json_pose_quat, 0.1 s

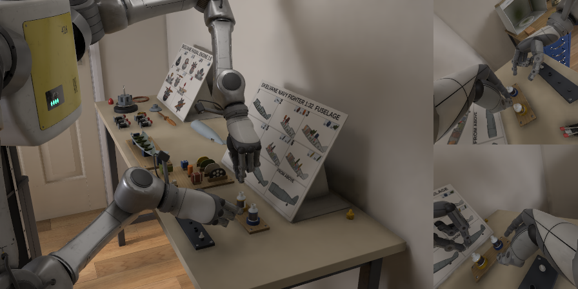R 489 17 69, 46 72 -52, 84 -54 0, 28, tips 14 20 134, 17 82 136, 7 47 80, -11 43 71. L 515 111 108, 1 -1 -100, -46 89 -1, 0, tips 17 -42 134, 18 -59 136, 7 -47 74, -11 -44 65. Base. Camera 562 -901 597, -10 92 -37, 100 10 -2
{"right": {"position": [0.489, 0.017, 0.069], "rotation": [0.232, -0.765, -0.420, -0.429], "gripper": 0.028, "thumb": [0.014, 0.020, 0.134], "index": [0.017, 0.082, 0.136], "middle": [0.007, 0.047, 0.080], "ring": [-0.011, 0.043, 0.071]}, "left": {"position": [0.515, 0.111, 0.108], "rotation": [0.002, -0.238, 0.971, -0.003], "gripper": 0.000, "thumb": [0.017, -0.042, 0.134], "index": [0.018, -0.059, 0.136], "middle": [0.007, -0.047, 0.074], "ring": [-0.011, -0.044, 0.065]}, "base": [0.000, 0.000, 0.000]}

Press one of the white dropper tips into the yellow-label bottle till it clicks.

{"right": {"position": [0.475, 0.059, 0.060], "rotation": [0.203, -0.792, -0.358, -0.451], "thumb": [0.013, 0.020, 0.134], "index": [0.016, 0.082, 0.136], "ring": [-0.011, 0.044, 0.071]}, "left": {"position": [0.519, 0.117, 0.101], "rotation": [0.001, -0.244, 0.970, -0.003], "thumb": [0.018, -0.048, 0.133], "index": [0.019, -0.054, 0.134], "ring": [-0.011, -0.044, 0.066]}}
